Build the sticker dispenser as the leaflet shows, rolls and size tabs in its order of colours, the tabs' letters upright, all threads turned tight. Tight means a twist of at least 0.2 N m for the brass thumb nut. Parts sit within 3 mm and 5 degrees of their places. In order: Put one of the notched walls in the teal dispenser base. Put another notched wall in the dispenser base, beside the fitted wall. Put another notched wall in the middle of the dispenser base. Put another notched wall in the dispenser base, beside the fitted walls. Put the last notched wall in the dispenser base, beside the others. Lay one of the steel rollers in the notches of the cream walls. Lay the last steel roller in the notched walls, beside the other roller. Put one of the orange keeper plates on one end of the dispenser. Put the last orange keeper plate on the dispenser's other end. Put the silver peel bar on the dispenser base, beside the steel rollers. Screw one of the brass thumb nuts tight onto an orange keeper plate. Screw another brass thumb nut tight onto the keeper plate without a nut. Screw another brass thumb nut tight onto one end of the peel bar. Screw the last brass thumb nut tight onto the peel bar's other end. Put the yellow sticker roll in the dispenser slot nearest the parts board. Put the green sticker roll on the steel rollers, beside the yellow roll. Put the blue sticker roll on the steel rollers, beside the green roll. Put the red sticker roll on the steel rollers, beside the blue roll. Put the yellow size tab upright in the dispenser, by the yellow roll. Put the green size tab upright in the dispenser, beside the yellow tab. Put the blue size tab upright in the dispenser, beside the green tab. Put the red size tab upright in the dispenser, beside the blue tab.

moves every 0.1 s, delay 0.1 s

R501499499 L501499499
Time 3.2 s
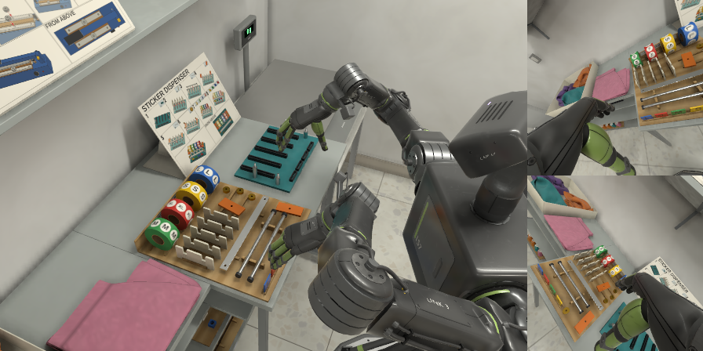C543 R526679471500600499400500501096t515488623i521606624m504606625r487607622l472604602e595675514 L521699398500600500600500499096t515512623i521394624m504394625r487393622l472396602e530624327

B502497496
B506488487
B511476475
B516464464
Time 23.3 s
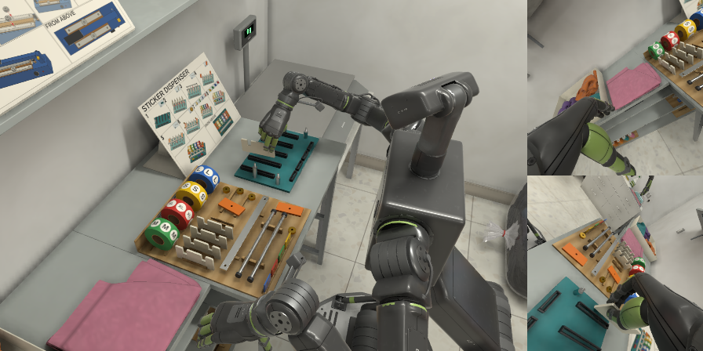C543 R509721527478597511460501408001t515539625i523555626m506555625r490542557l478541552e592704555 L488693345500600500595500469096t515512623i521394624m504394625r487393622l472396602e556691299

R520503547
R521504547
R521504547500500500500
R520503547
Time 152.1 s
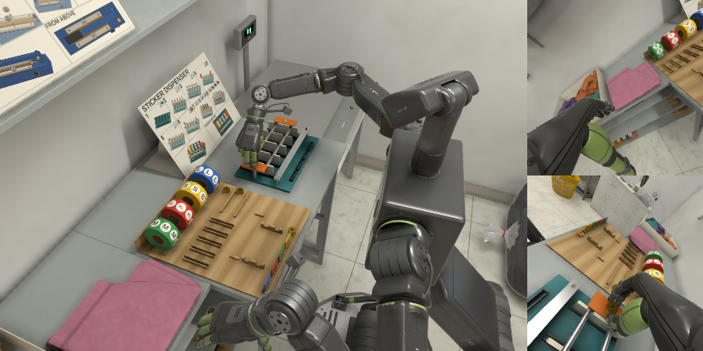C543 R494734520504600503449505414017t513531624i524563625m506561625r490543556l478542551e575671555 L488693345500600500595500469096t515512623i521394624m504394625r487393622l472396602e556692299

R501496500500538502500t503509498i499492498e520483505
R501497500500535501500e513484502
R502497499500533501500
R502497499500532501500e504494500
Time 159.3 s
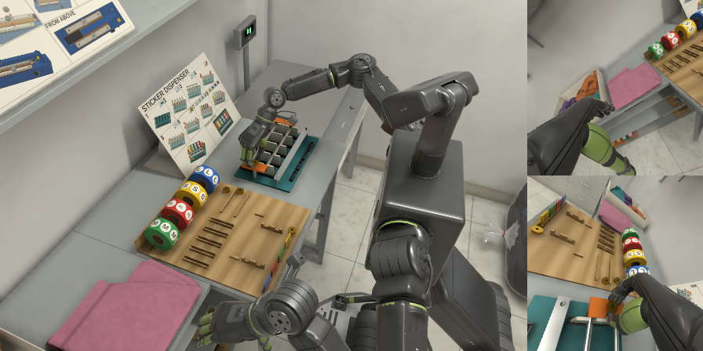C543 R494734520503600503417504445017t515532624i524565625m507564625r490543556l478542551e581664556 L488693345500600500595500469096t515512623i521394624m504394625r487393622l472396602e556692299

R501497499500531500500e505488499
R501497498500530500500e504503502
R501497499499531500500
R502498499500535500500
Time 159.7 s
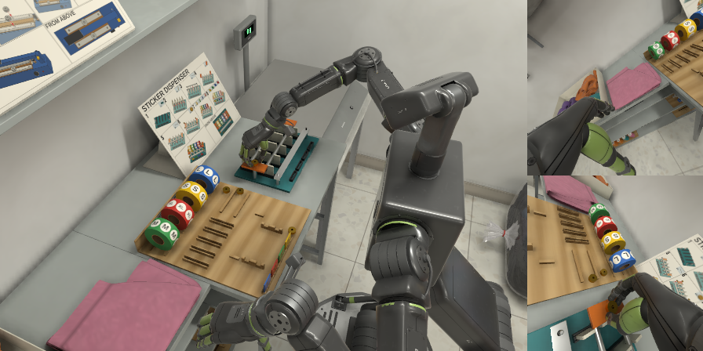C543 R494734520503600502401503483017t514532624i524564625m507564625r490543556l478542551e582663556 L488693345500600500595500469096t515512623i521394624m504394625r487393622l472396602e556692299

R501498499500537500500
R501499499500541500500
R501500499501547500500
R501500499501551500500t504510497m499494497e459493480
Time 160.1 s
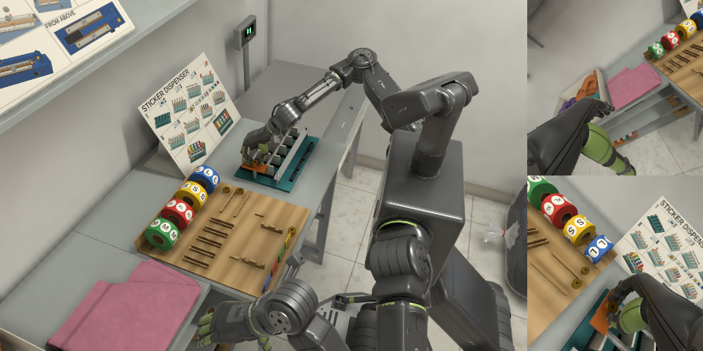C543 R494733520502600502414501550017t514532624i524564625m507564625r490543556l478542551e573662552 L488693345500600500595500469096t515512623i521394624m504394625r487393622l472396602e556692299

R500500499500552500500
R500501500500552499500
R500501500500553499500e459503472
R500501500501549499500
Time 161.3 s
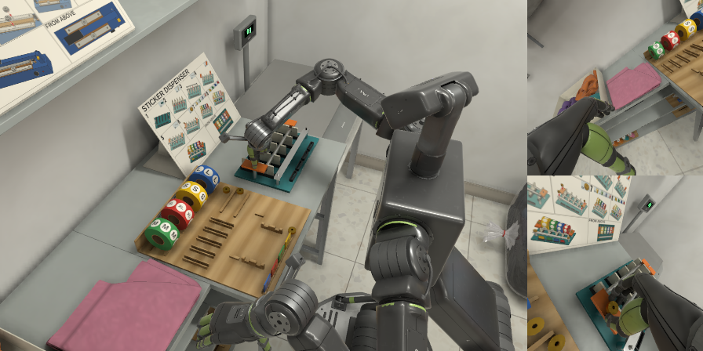C543 R493733520501600502477498597026t515527624i524568625m505568625r490543556l478542551e554661541 L488693345500600500595500469096t515512623i521394624m504394625r487393622l472396602e556692299

R502496501499449499500t500497500r500498504l501499504e539496526
R502496500499449500500i500501500m501500500r500499504l500499503e543500526
R502496500499448501500r500498507l501498505e544504523
R501497501500450500500r500499504l500499503e540505519
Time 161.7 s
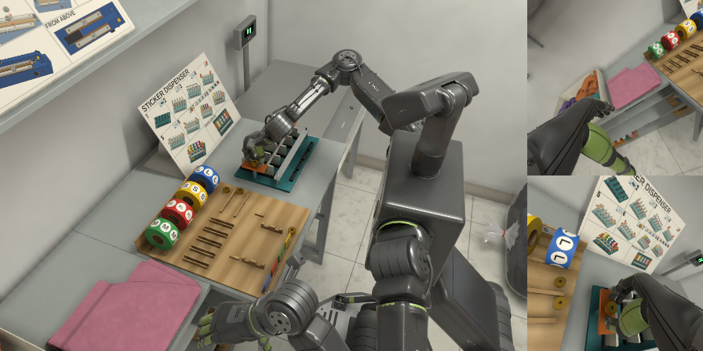C543 R494732519503600502420501560029t514525624i524569625m506568625r490542559l478541554e572661552 L488693345500600500595500469096t515512623i521394624m504394625r487393622l472396602e556692299

R501498502500455501500r500500504l500500503
R500499502499460500500m500501501r500500502l500500503e521499507
R500499502499464500500r500500502l501500502
R499498502499467501500r500500502
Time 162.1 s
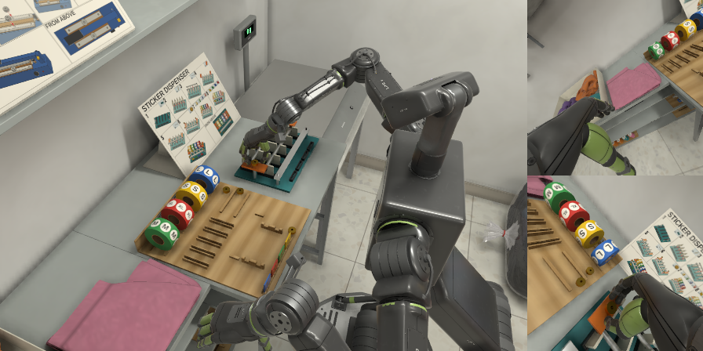C543 R494732520503600503400503491030t514525624i524569625m506569625r490541564l478540558e582661556 L488693345500600500595500469096t515512623i521394624m504394625r487393622l472396602e556692299

R499499502500468500500r500500502l501500501
R499499502500468500500r500499501e498515502
R500499502500466500500i499500500
R501500502500465500500
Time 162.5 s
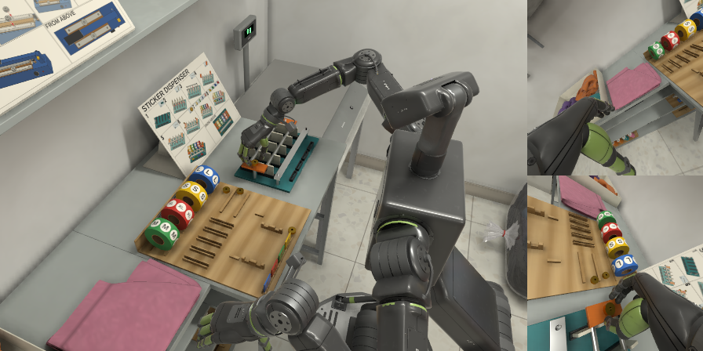C543 R494732520503600503417504444030t514525624i524569625m506570626r490540566l479540559e581667556 L488693345500600500595500469096t515512623i521394624m504394625r487393622l472396602e556692299

R500500500500463500500
R500500500500457500500
R500500500500452500500e464509486
R500501500500449500500
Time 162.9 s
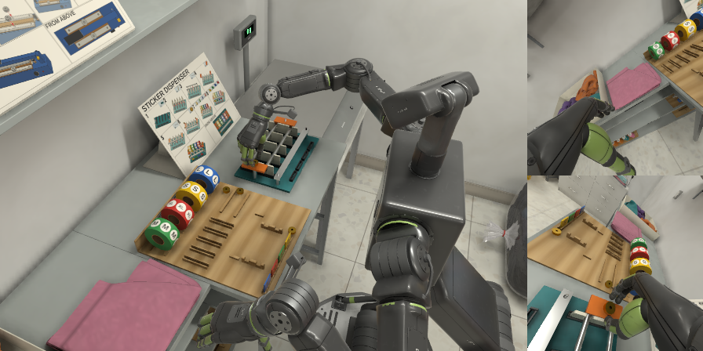C543 R494732520502600502459503409030t514525624i523569625m506570626r490540566l479540559e570672553 L488693345500600500595500469096t515512623i521394624m504394625r487393622l472396602e556692299

R499501499500448499500
R500502499500448499500e454502469
R501503499501447499500
R501503500501447500500
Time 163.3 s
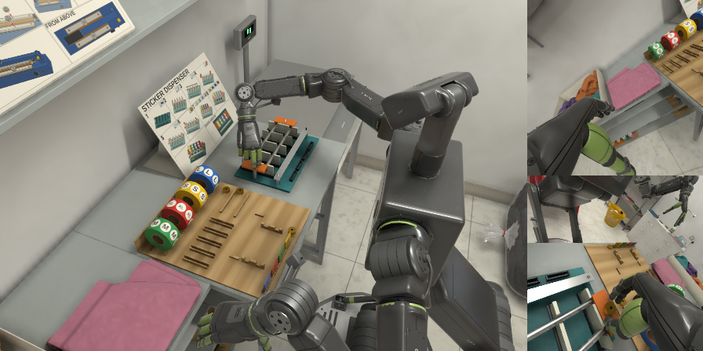C543 R494732520502600501536500407030t514525624i523569625m506570626r490540566l479540559e551675540 L488693345500600500595500469096t515512623i521394624m504394625r487393622l472396602e556692299

R501504500501452500500t501504500i500491500m500494500
R500503501502462499500i500490500e478498474
R500501502502475499500t500504500i500495500m500494500
R501500502501488500500t500504500m500495499
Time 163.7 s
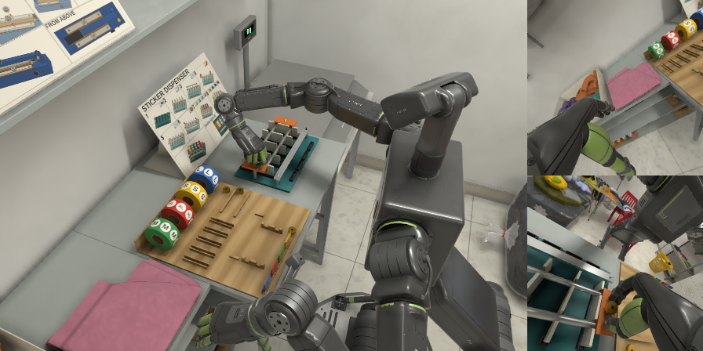C543 R493734519503600501585498447021t515528624i524564626m506564626r490540566l479540559e541675530 L488693345500600500595500469096t515512623i521394624m504394625r487393622l472396602e556692299

Ri500499499
R501500502t500499500i500498499m500499499
Rt501503499i500496499m500498499
R501499502501504500500t501508498i499494499m500496499r500500497l500500498
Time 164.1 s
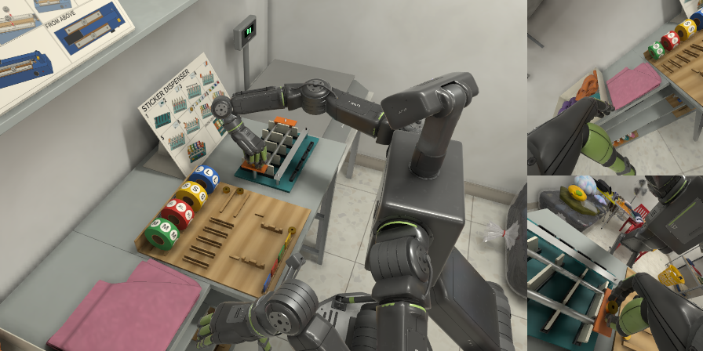C543 R493734520503600502588498452019t515529624i524564625m506563625r490540566l479540559e540675529 L488693345500600500595500469096t515512623i521394624m504394625r487393622l472396602e556692299

R501499502501514500500t501511497i499492498m500494498
R501499502500527501500r500500497l501500497
R501498502500540501500m499493498r500500497e522499524
R501497503500549501500t503509498l501501498
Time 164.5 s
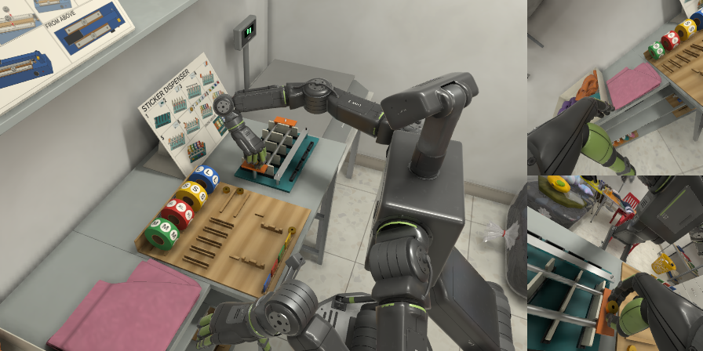C543 R494734520503600502564500423017t514531624i524563625m506562625r490540562l479540556e546676536 L488693345500600500595500469096t515512623i521394624m504394625r487393622l472396602e556691299

R501496503500553501500r500500497l500500498e540497535
R501496503500554501500l500500498e545494534
R502496503500554501500r500501497l500500498e548493531
R502495502500553502500e549493527
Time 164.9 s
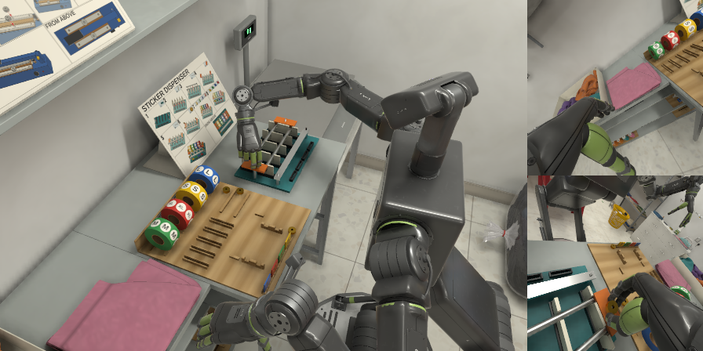C543 R494734520503600503501503400017t515531624i524563626m506562626r490540560l479540554e564674550 L488693345500600500595500469096t515512623i521394624m504394625r487393622l472396602e556692299

R502495502499552502500i498492498m500493497r500501498l500501498e545492521
R502495501499549502500e537486514
R502495501499542501500e527483508
R502495500499536501500t501508498r500501499l500501499e518484504
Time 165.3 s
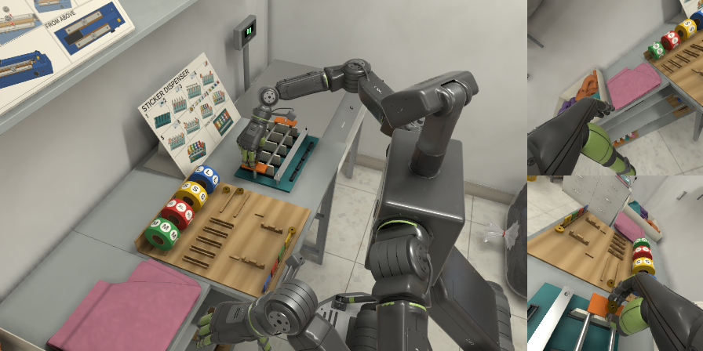C543 R494734520503600503432504426017t515531624i524564626m506562626r490541557l478541552e579669556 L488693345500600500595500469096t515512623i521394624m504394625r487393622l472396602e556692299

R502496500499534501500e514483502
R503496499499533501500e508486500
R503496498500532501500r499501499e504494500
R503497498500532501500e501498500
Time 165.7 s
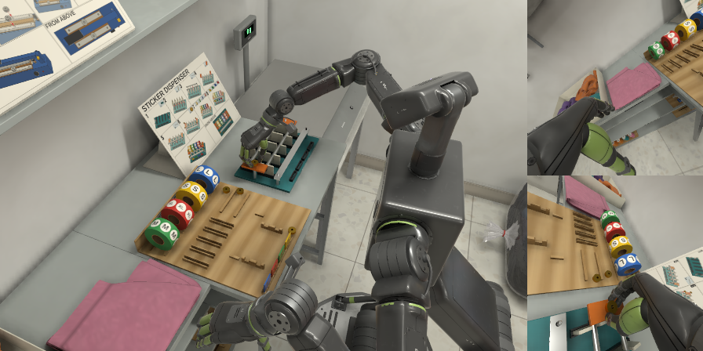C543 R494734520503600502405504469017t515531624i524564626m506562626r490542557l478542551e582664556 L488693345500600500595500469096t515512623i521394624m504394625r487393622l472396602e556692299

R503497498500534501500
R502497498500537501500
R502498498500540501500
R502498498500545500500
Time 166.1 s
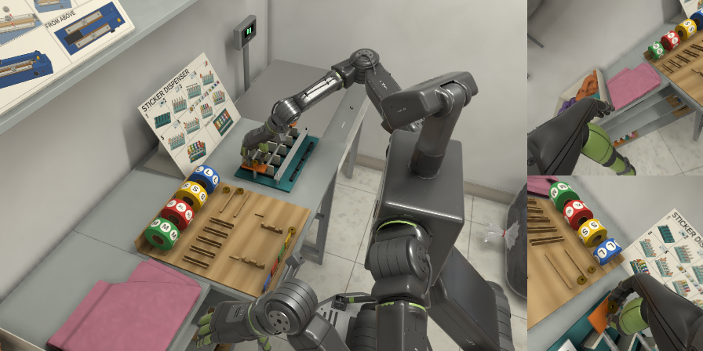C543 R494734520502600502404501529016t515531624i524564626m506562626r489542556l478542551e577663555 L488693345500600500595500469096t515512623i521394624m504394625r487393622l472396602e556692299

R501499498500551500500e459494481
R501499498500553500500
R500499498500553501500e456497473
R500500498500553500500
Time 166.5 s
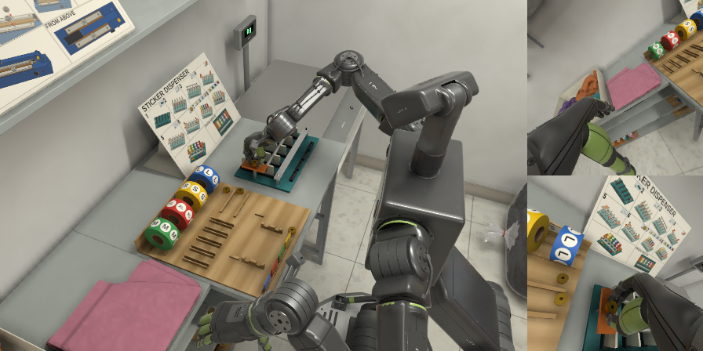C543 R494734520502600501444500583016t515531624i524563626m506561625r489542556l478542551e560662546 L488693345500600500595500469096t515512623i521394624m504394625r487393622l472396602e556692299

R500500498501550500500
R500500499501540500500e473505478
R500500499500529500500t501506498i499495498m500496498
R500500500500515500500t500502500i500498500m500499500
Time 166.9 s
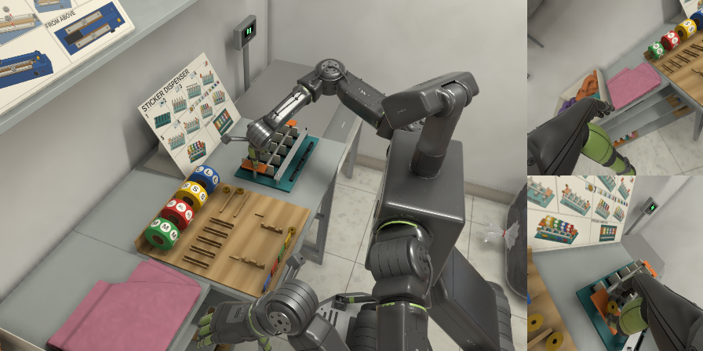C543 R494733520502600502507498600016t514530624i523563626m506561625r489542556l478542551e548664537 L488693345500600500595500469096t515512623i521394624m504394625r487393622l472396602e556692299

R500500500500503500500t500499500i500502500m500501500
R501499500500489500500t501497500i500504500m500503500
R501498500500475500500t501495500i500506500m500506500r500500501
R501497501499462500500t501494500i500506499m500508499r500498503l500500503e523492518
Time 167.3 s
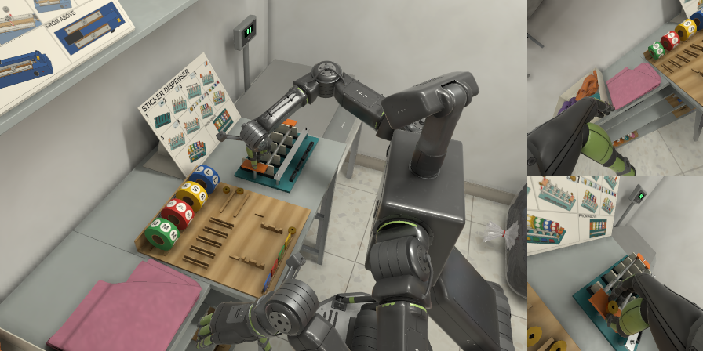C543 R494733520502600502503498600022t514528624i524566626m506564626r489542556l478542551e550663539 L488693345500600500595500469096t515512623i521394624m504394625r487393622l472396602e556692299

R502496501499453500500t500497500i500503499r500498506l501498505
R502495501499449501500m500502500r500499504l501497504e539495526
R502495501500448501500i500499500r500500503l501498504e543497526
R502496500500448500500r500500502l500499504e542504523
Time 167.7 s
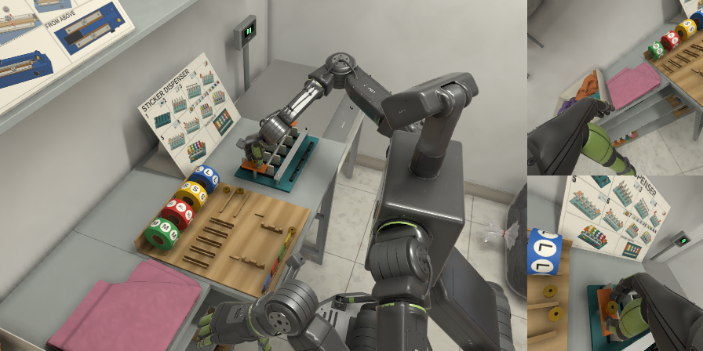C543 R494732520502600502429500570031t514524624i524570625m506570625r490540561l479539556e566661549 L488693345500600500595500469096t515512623i521394624m504394625r487393622l472396602e556692299

R501497500499450500500l500500503e540505519
R500498502499455501500r500500502
R500498502499460501500t501500500r500500502e524499508
R500498501499463500500r500500502
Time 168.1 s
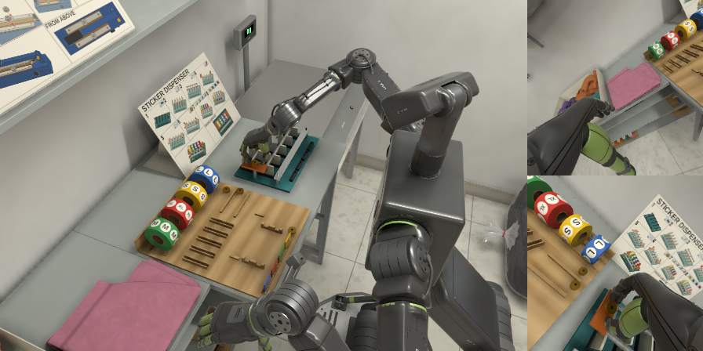C543 R494732520503600503401502515030t514524624i524569625m506570625r490540564l478539559e580662555 L488693345500600500595500469096t515512623i521394624m504394625r487393622l472396602e556692299

R499498501499466501500r500500502
R499499502499468501500
R500499503500469500500e498503500
R500499502501469500500
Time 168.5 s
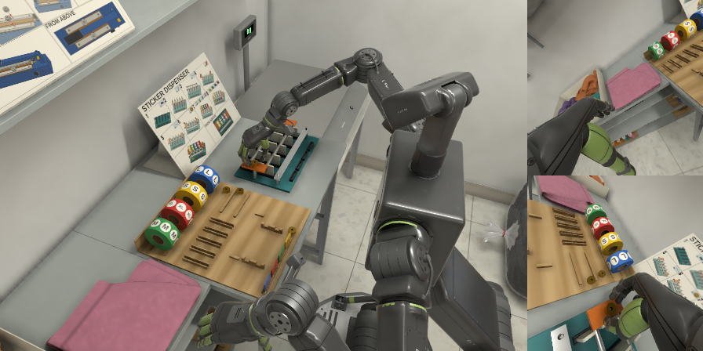C543 R494732520503600502409504458030t515524624i524569625m506570625r490540566l478539559e582663556 L488693345500600500595500469096t515512623i521394624m504394625r487393622l472396602e556692299

R499499501500467501500
R500500501500465500500
R500500501500460499500
R500500500500453499500e467511488
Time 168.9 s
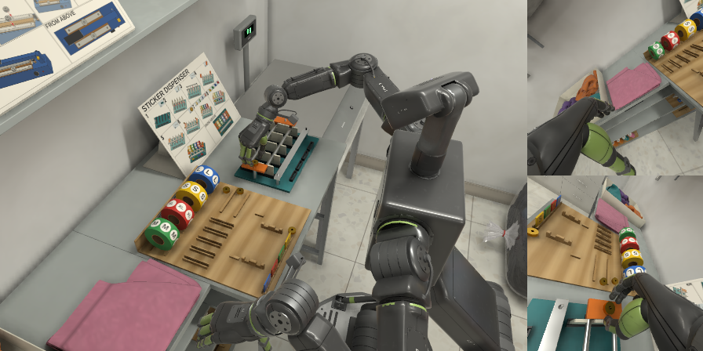C543 R494732520503600503444504417030t515524624i524569625m506570625r490540566l478539559e575670555 L488693345500600500595500469096t515512623i521394624m504394625r487393622l472396602e556692299

R500501499500450500500
R499500499500449500500e456507477
R500502500500448499500
R501503500500447499500e456504467
